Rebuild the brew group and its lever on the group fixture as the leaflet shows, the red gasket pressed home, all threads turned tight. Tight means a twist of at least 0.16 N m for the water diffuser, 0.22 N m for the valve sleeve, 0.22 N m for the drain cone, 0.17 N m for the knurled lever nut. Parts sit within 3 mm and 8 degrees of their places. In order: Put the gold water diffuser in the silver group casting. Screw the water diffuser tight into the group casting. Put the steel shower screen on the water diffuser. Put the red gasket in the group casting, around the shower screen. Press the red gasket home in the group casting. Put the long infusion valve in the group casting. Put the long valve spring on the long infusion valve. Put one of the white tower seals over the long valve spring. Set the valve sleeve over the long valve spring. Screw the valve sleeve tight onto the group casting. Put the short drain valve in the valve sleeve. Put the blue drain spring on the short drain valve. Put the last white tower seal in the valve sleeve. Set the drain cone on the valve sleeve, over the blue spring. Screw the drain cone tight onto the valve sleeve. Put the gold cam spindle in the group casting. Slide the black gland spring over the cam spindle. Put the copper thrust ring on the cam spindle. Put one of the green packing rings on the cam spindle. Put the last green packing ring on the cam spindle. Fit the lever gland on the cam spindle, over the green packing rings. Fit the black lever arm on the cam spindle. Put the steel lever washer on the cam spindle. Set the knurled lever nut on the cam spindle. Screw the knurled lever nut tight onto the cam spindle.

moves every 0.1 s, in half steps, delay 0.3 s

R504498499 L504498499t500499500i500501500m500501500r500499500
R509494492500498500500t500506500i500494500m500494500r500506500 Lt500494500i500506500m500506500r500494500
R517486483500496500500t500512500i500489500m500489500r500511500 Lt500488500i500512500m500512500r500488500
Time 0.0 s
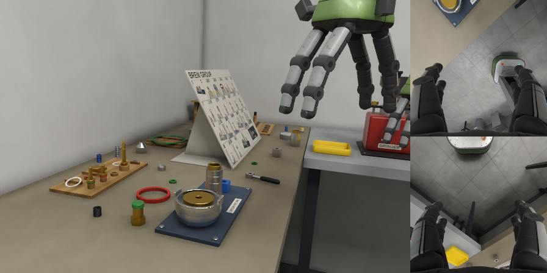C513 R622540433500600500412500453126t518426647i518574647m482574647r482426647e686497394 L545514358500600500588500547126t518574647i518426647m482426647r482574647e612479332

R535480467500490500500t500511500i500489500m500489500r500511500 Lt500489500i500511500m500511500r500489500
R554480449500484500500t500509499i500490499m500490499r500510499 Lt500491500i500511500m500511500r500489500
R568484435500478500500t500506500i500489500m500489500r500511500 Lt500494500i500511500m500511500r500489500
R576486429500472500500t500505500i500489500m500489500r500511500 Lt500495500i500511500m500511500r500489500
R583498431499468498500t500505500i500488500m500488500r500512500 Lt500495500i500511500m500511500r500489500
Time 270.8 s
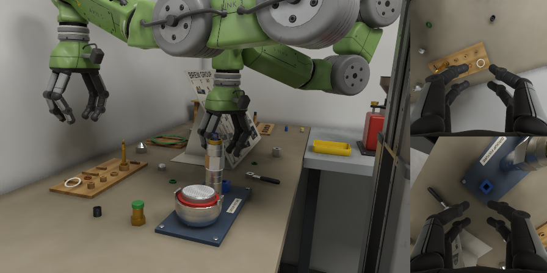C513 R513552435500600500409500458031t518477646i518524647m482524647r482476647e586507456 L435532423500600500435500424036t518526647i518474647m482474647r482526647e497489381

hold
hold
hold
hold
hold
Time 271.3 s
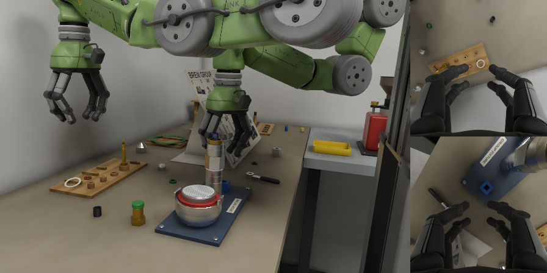C513 R514552435500600500409500458031t518477646i518524647m482524647r482476647e586507455 L435532423500600500435500424036t518526647i518474647m482474647r482526647e497489381

L496488504502508502500
L487480511504518504500
L479488521508528504500
L477504523510534505500
L481518517510538506500
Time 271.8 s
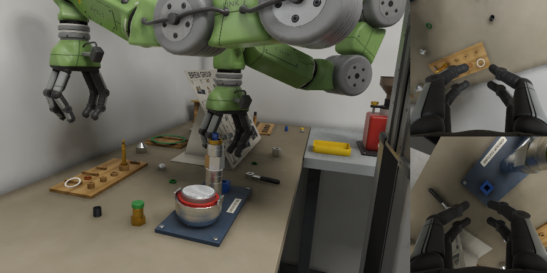C513 R514552435500600500409500458031t518477646i518524647m482524647r482476647e586507455 L434530423499600501433500426036t518526647i518474647m482474647r482526647e497488382

L492526510510538506500
L498532504512536507500
L500532500512536505500
L500532498512536503500
L500532496512538503500
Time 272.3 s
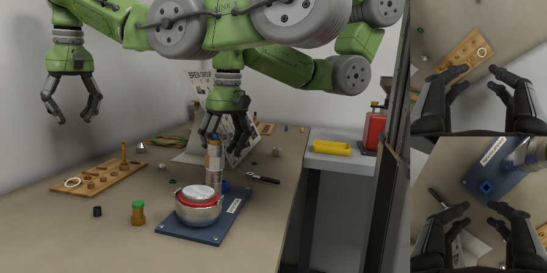C513 R514552435500600500409500458031t518477646i518524647m482524647r482476647e586507455 L429533428496600509413501450036t518526647i518474647m482474647r482526647e495490382

L500532498512538503500
L502536498512536501500
L500536496512536501500
L500538496512536501500
L500540498512536499500
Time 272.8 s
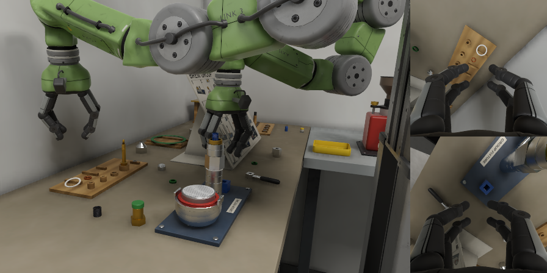C513 R514552435500600500409500458031t518477646i518524647m482524647r482476647e586507455 L429541428499598519402503479036t518526647i518474647m482474647r482526647e496495379

L500546498510534499500
L500544498508526498500
L500538498506516500500
L502522500
hold
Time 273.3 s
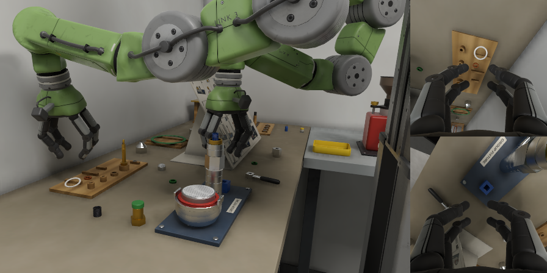C513 R514552435500600500409500458031t518477646i518524647m482524647r482476647e586507455 L429553428508596528401504514036t518526647i518474647m482474647r482526647e494498377

hold
hold
L502510498
L502522500498500500500
L502530500
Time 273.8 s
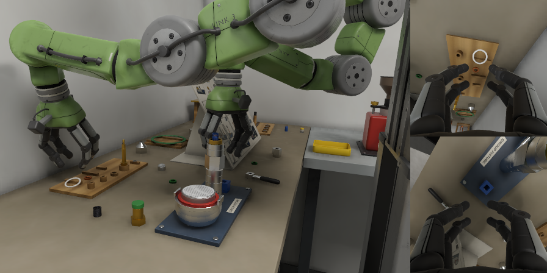C513 R514552435500600500409500458031t518477646i518524647m482524647r482476647e586507455 L429557428509595530402504518036t518526647i518474647m482474647r482526647e493499376

L502530500498500502500
L502528498
L504522498
hold
L502502500
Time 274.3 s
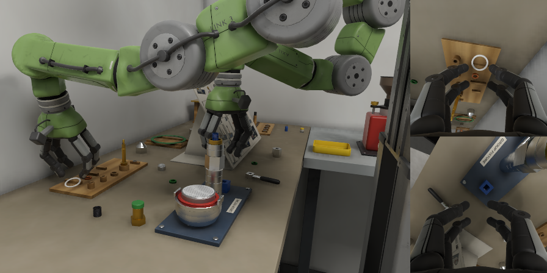C513 R514552435500600500409500458031t518477646i518524647m482524647r482476647e586507455 L429564428509595528402504518036t518526647i518474647m482474647r482526647e493501377

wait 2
Lt500497500i500503500m500503500r500497500
Lt500495500i500508500m500505500r500492500
Lt500495500i500507500m500505500r500493500
Lt500495500i500505500m500505500r500495500
Lt500495500i500505500m500505500r500496500
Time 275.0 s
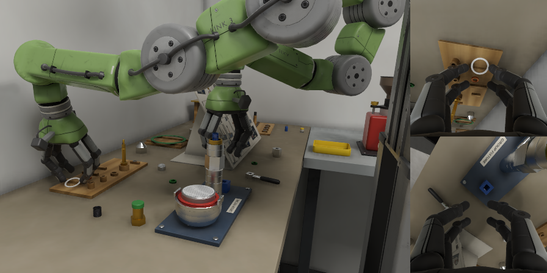C513 R514552435500600500409500458031t518477646i518524647m482524647r482476647e586507455 L429566428509595529402504518033t518524647i518475647m482476647r482524647e493502377

Lt500499500i500502500m500502500r500498500
Lt500495498i500508498m500507498r500493498
Lt500494498i500510497m500509497r500491497
hold
hold
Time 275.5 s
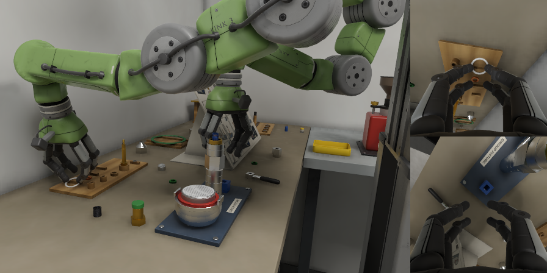C513 R514552435500600500409500458031t518477646i518524647m482524647r482476647e586507455 L429566428509595529402504518019t518518647i518483647m482482647r482517647e493502377

hold
L500494498
L500488498
L502482500
L502480500
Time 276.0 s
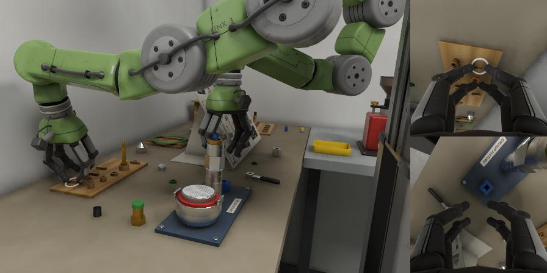C513 R514552435500600500409500458031t518477646i518524647m482524647r482476647e586507455 L429566428509595528402504518018t518518647i518483647m482491644r482508644e493502377

L502478500
L502480498
L502486498
hold
hold
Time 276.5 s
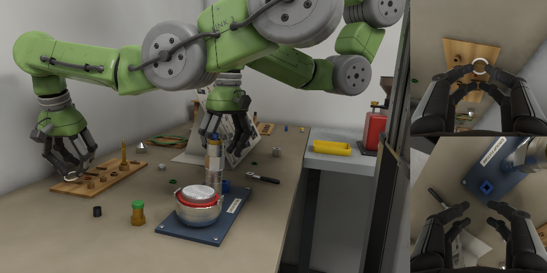C513 R514552435500600500409500458031t518477646i518524647m482524647r482476647e586507455 L429562428509595529402504518018t518518647i518484647m482491644r482508644e493501377

L502500500
hold
hold
hold
L502498500
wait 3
R506490500 L504486500
R512478501 L504470500500498500500
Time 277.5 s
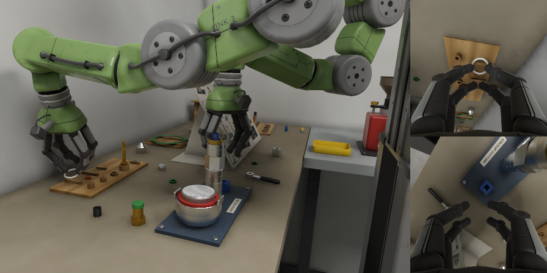C513 R514552435500600500409500458031t518477646i518524647m482524647r482476647e586507455 L429560428509595529402504518018t518518647i518484647m482491644r482508644e493500377

R512462501 L506444500500496500500
R510456499 L506424500500494500500
R500470498e498488500 L500414496500492500500e498466500
R490492497e486496495 L495424490500492500500e496478500
R488500497 L491458484
L493494482500498498500
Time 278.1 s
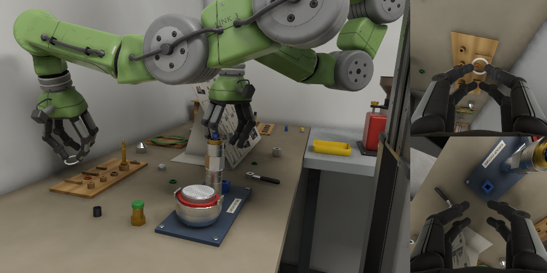C513 R515545435500600500409500458031t518477646i518524647m482524647r482476647e587504456 L430550429508595529401503515018t518518647i518484647m482491644r482508644e494498377

L497506488
R502500500
hold
hold
hold
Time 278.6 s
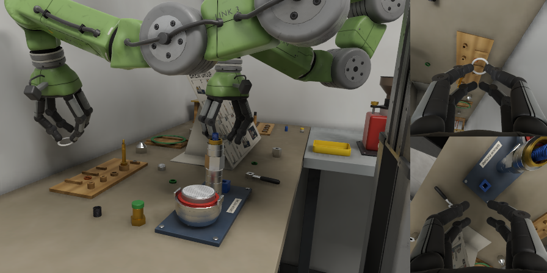C513 R513544435500600500409500458031t518477646i518524647m482524647r482476647e585503455 L428541426507595529401504511018t518518647i518484647m482491644r482508644e493495376

B493502500
B481505500
L504498496 B467508499
B455510499
B445513499
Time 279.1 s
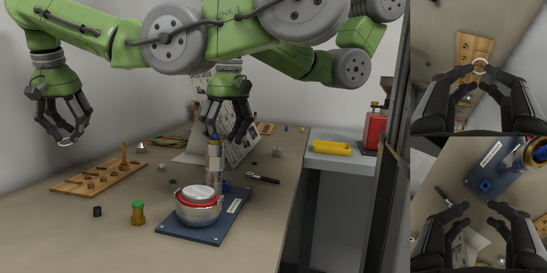C513 R514544435500600500409500458031t518477646i518524647m482524647r482476647e586503455 L428542425507595529401504511018t518518647i518484647m482491644r482508644e494495375

B438515499
B437515499
B438515499
B443514499
B450512499
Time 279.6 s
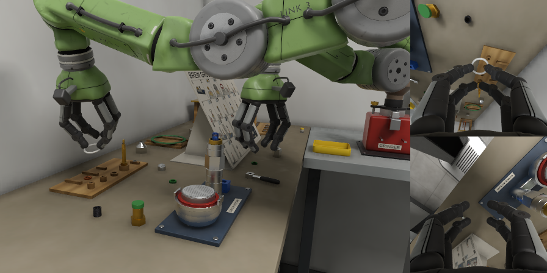C513 R535544421500600500409500458031t518477646i518524647m482524647r482476647e606503441 L450541412507595529401504512018t518518647i518484647m482491644r482508644e514495362

B461509500
B474506500
B487503500
hold
hold
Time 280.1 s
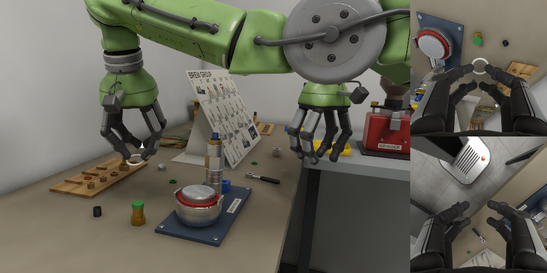C513 R559544405500600500409500459031t518477646i518524647m482524647r482476647e629503425 L473541396507595529401504512018t518518647i518484647m482491644r482508644e537495346

hold
hold
hold
hold
hold
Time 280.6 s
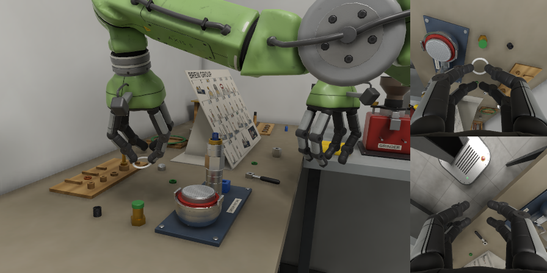C513 R560544404500600500409500459031t518477646i518524647m482524647r482476647e632503423 L475542395507595529401504512018t518518647i518484647m482491644r482508644e540495345

hold
hold
hold
L510486504
L524472509
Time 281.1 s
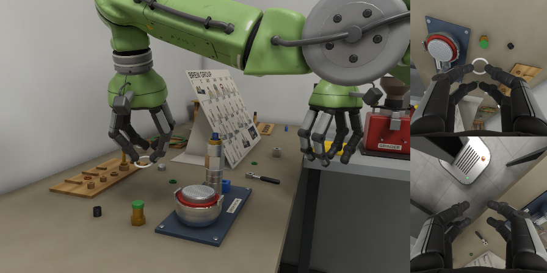C513 R561544403500600500409500458031t518477646i518524647m482524647r482476647e632503423 L476541394507595529401504512018t518518647i518484647m482491644r482508644e540495344

L541456522
L559450535496500502500
L574452541484500503500
L584460546474502505500
L588466548466502506500
